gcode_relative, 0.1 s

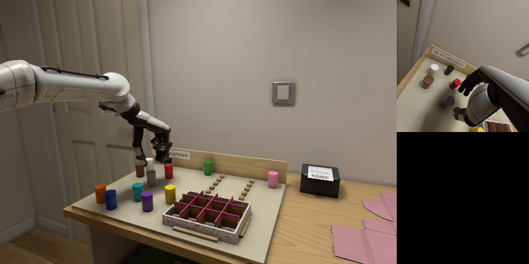R 655 47 123, -1 -3 -100, 95 -31 0, 46, tips 21 33 177, 33 100 178, 9 100 178, -14 57 94, -30 56 84. Base. Camera -26 -471 410, 88 42 -22, 43 -90 -2

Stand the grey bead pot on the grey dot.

G91 G1 X1.6 Y3.4 Z-7.9 A0.0 B0.0 C0.7 S46.3
